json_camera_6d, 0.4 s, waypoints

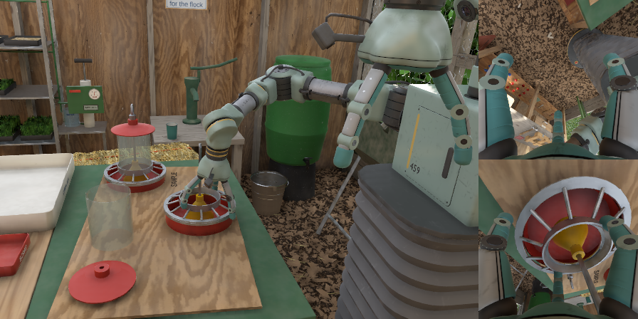R -84 122 1134, -14 88 45, -79 -38 48, 137, tips 0 -82 147, 65 38 145, -63 36 146. L 175 -21 470, -4 93 38, -15 -38 91, 142, tips 0 82 147, 71 -41 147, -71 -41 147. Base. Camera 616, 5 -93 -37
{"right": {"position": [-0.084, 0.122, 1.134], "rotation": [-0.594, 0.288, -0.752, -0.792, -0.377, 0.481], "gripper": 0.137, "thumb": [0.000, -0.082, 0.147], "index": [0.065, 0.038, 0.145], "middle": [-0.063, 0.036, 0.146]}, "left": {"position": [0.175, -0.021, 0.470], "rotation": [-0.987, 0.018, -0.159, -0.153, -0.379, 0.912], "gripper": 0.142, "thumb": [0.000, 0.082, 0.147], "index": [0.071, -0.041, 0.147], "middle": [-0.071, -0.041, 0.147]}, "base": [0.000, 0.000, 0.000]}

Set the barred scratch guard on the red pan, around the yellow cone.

{"right": {"position": [-0.085, 0.132, 1.137], "rotation": [-0.593, 0.287, -0.752, -0.791, -0.379, 0.479], "gripper": 0.122, "thumb": [0.000, -0.082, 0.147], "index": [0.042, 0.035, 0.148], "middle": [-0.041, 0.033, 0.148]}, "left": {"position": [0.175, -0.021, 0.470], "rotation": [-0.987, 0.018, -0.159, -0.153, -0.380, 0.912], "gripper": 0.142, "thumb": [0.000, 0.082, 0.147], "index": [0.071, -0.041, 0.147], "middle": [-0.071, -0.041, 0.147]}, "base": [0.000, 0.000, 0.000]}
